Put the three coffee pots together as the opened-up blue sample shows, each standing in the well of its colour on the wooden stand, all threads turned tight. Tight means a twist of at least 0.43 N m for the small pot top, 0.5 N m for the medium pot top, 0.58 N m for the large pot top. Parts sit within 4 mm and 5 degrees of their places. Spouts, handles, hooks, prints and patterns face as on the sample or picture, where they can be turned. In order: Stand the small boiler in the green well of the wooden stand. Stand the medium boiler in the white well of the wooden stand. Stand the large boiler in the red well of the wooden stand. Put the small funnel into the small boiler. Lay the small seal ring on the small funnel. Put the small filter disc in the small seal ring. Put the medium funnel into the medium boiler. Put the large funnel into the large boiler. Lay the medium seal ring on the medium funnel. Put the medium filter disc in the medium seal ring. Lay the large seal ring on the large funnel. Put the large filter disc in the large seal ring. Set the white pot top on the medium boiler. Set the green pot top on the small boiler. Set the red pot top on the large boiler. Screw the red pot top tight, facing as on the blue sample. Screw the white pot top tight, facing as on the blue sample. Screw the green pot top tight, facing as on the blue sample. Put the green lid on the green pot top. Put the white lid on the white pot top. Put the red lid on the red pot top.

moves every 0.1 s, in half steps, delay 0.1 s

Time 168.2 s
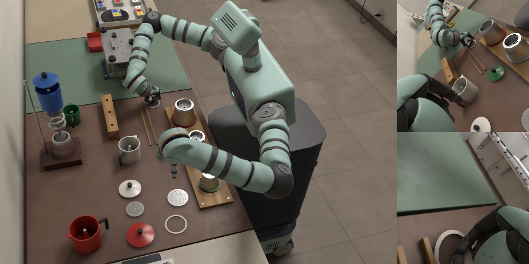C545 R465797584500600500569500573000t514529591i516542592m505537562e465727630 L490733445500600500536500407052t513505604i512416605m505463562e562718421

Rt500504500
Rt500504500
Rt500501499i500498498
Rt501502499i501497498m500500498
Rm500500497
R501494504
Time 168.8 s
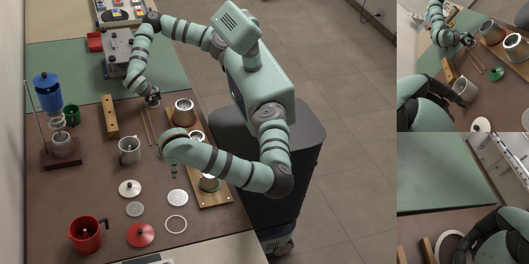C545 R465797584500600500569500573000t514533591i516543592m505537562e465727630 L490733445500600500536500407052t513505604i512416605m505463562e562718421

R501492504t500502499m500500497
R503488501
R503482501500502500500m500500498
R501470502500514500500
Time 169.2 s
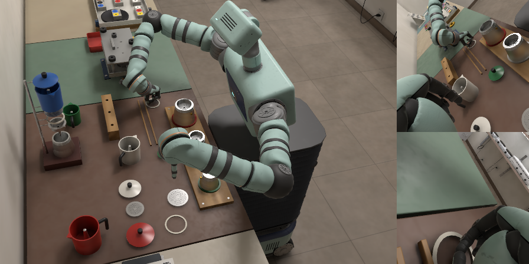C545 R465796584500600500569500573000t515533591i517542592m505537558e465726630 L490733445500600500536500407052t513505604i512416605m505463562e562718421

R501456502500528500500
R501440502500534500500
R503426501500536500500
R508414493500538500500
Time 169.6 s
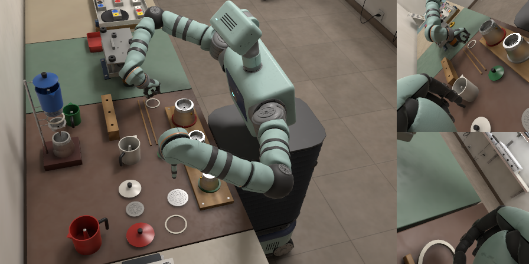C545 R465786584500600500580500559000t514533591i517542592m505537557e467723634 L490733445500600500536500407052t513505604i512416605m505463562e562718421

R514410482500538500500
R530430461500536500500
R547456437500536500500
R554478424499538498500e481522467
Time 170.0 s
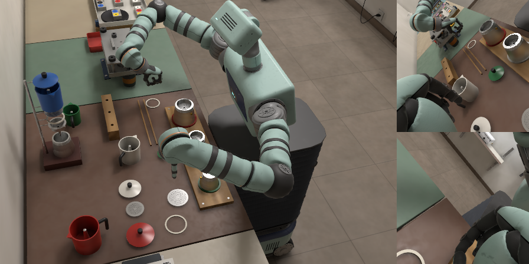C545 R468769579499600500594501534000t514533591i517542592m505537557e469718636 L490733445500600500536500407052t513505604i512416605m505463562e562718421

R558494418499538498500t500501499e479524457
R560498417499538498500e478532455
R560498417497538499500i500498499
R560500417497538499500
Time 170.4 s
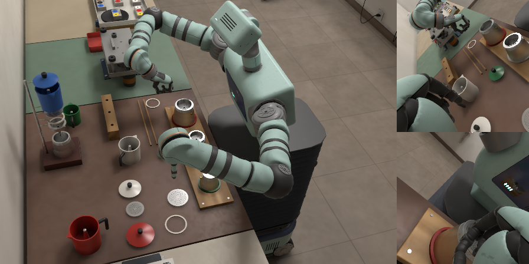C545 R480766561499600501600501506000t514533590i517542592m505537557e465723628 L490733445500600500536500407052t513505604i512416605m505463562e562718421

R558500418497538499500
R560500417497538499500
R560498417497538499500
R560498417497538499500
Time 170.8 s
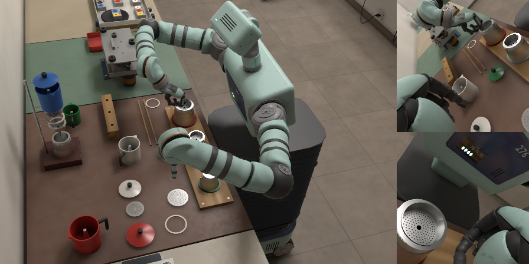C545 R492767542500600501597501478000t514533590i516542592m505537557e462729616 L490733445500600500536500407052t513505604i512416605m505463562e562718421

R559500420498538501500
R554500428497538499500
R549502436497538499500
R539506451498538501500
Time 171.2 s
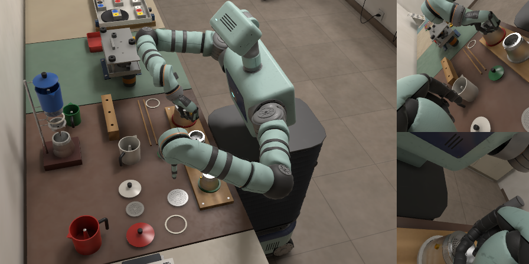C545 R504767524500600501587501451000t514533590i516542592m505537557e461730602 L490733445500600500536500407052t513505604i512416605m505463562e562718421

R528510466496536501500
R515506484496522500500
hold
hold
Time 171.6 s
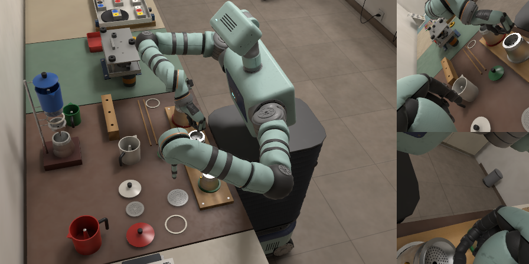C545 R510768516500600500573500431000t514533590i516542592m505537557e461730596 L490733445500600500536500407052t513505604i512416605m505463562e562718421

R503498501
R501496502500498500500i500499499
R497484510500484500500t500495502i499506501m500500501
R491472521500470500500t499483504i497521504m500499503
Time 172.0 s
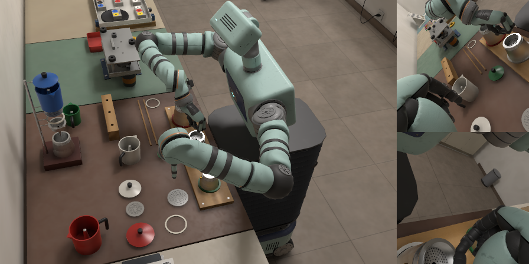C545 R510768516500600500573500432000t514533590i516542592m505537557e461730596 L490733445500600500536500407052t513505604i512416605m505463562e562718421

R478474536500464500500t499476504i497528504m500500505
R465484554500462500500t499479502i498525502
R454492571500462500500t499486500
R449496579500464500500t499493500
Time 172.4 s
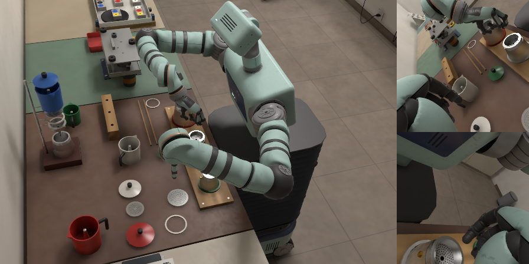C545 R505764523500600500588500452028t513512595i513568596m505536562e461729601 L490733445500600500536500407052t513505604i512416605m505463562e562718421

R446498583501464502500i500501500
R446498583501462502500
R446498583502462499500
R446498583503462501500
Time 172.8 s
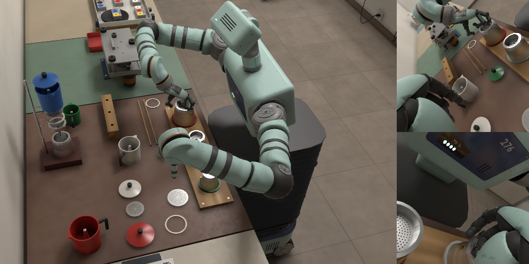C545 R493763541500600499598500479037t512505595i513573595m505537562e462727615 L490733445500600500536500407052t513505604i512416605m505463562e562718421

R446498583503462501500
R446498583503462501500
R446498583503462501500
R446500583503464501500
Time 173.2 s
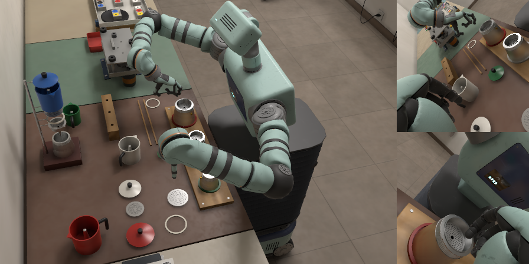C545 R481763559501600499600500507037t512505595i513573595m505537562e465723626 L490733445500600500536500407052t513505604i512416605m505463562e562718421

R446502583501464502500
R448510582501462502500
R455536568503462503500
R468560551503462503500
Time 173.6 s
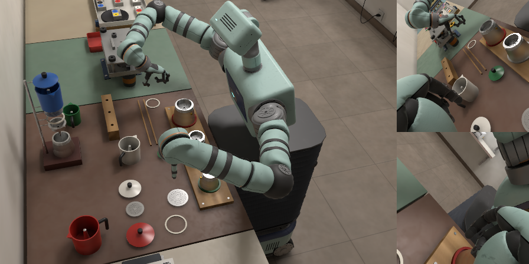C545 R469765577501600499594500535037t512505595i513573595m505537562e469717635 L490733445500600500536500407052t513505604i512416605m505463562e562718421

R482570531503462501500
R494570511501462502500
R501558504501462502500
R503542501501466502500
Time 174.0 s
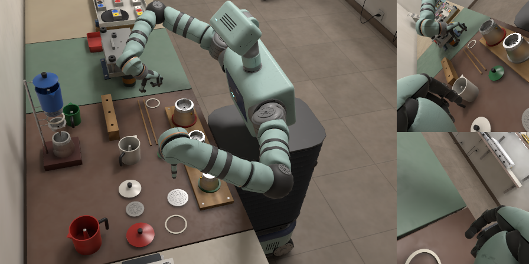C545 R464780584501600500580500560037t512505595i513573595m505537562e468719634 L490733445500600500536500407052t513505604i512416605m505463562e562718421

R503522501501480502500
hold
hold
R501496502498500501500
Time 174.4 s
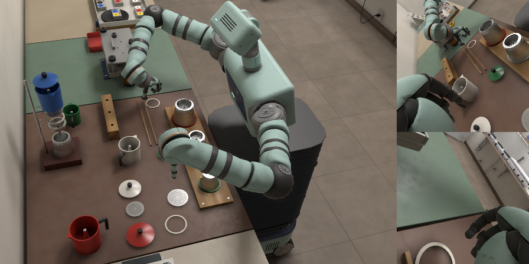C545 R465786584500600501569499572037t512505595i513573595m505537562e467721631 L490733445500600500536500407052t513505604i512416605m505463562e562718421

R501500502
R503518501
R503534501
R503536501
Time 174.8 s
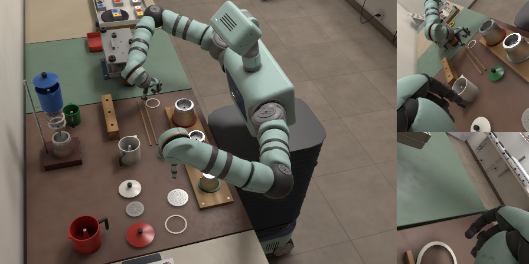C545 R465788584500600500569500572037t512505595i513573595m505537562e466722631 L490733445500600500536500407052t513505604i512416605m505463562e562718421

R503532501
R503518501
hold
hold
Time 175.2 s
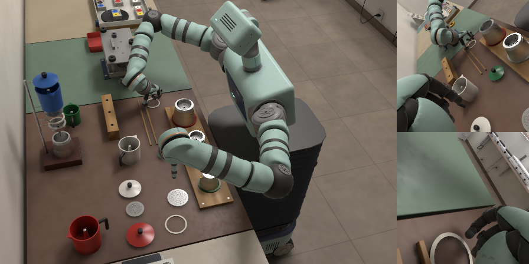C545 R465795584500600500569500572037t512505595i513573595m505537562e465726630 L490733445500600500536500407052t513505604i512416605m505463562e562718421

R501500504
R501506504
R501508502
R501510502
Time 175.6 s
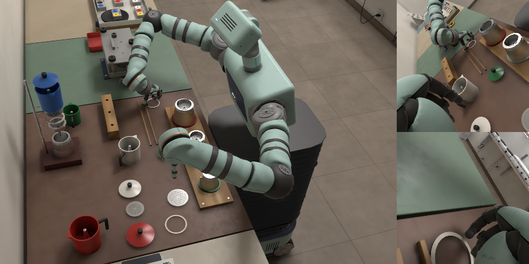C545 R465795583499600500569501572037t512505594i513573595m505537562e465726631 L490733445500600500536500407052t513505604i512416605m505463562e562718421

R501510504t501505497i500495496
hold
Rt501506498
Rt501504499i500497499
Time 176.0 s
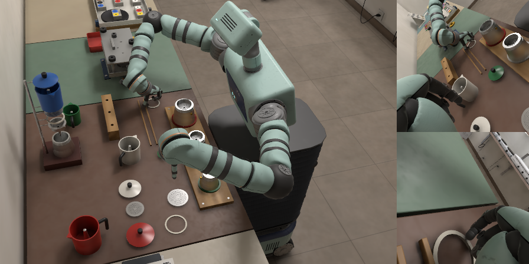C545 R465796583499600499569501573030t513510591i513568592m505537562e465727631 L490734445500600500536500407052t513505604i512416605m505463562e562718421

Rt501506500i500495500
hold
Ri501495500
Ri501495500
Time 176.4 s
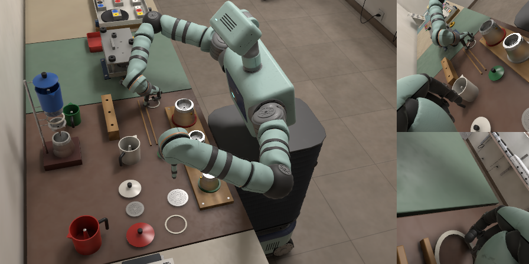C545 R465797584500600500569500572023t513515591i513564592m505537562e465727630 L490733445500600500536500407052t513505604i512416605m505463562e562718421

Rt501501500i501495500
Rt500501500i500495500
Rt499496500i500495500
Rt499496500i500495500
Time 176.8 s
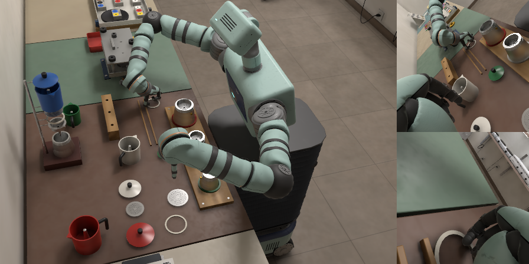C545 R465797584500600500569500572018t514517591i514558592m505537562e465727630 L490733445500600500536500407052t513505604i512416605m505463562e562718421

Ri501495500
Ri501495500
Ri500495500
Ri500495500
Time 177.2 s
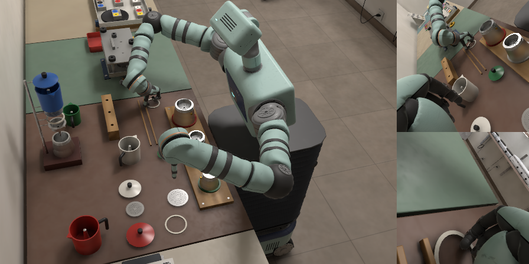C545 R465797584500600500569500572018t513514591i515552592m505537562e465727630 L490733445500600500536500407052t513505604i512416605m505463562e562718421

Ri500495500
Ri501495500
Ri501495500
Rt500501499i500499499
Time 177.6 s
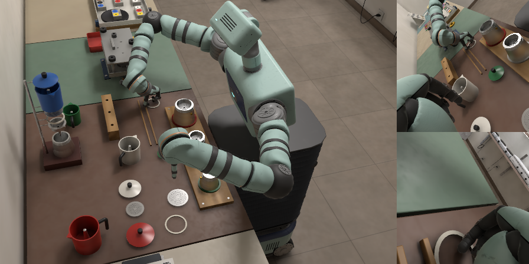C545 R465797584500600500569500572016t513514591i516546592m505537562e465727630 L490733445500600500536500407052t513505604i512416605m505463562e562718421

Rt501504499i501497498m500500499
Rt501507499i501496497m500500497
Rt501507499i501495497
Rt500501500i499500501m500500501
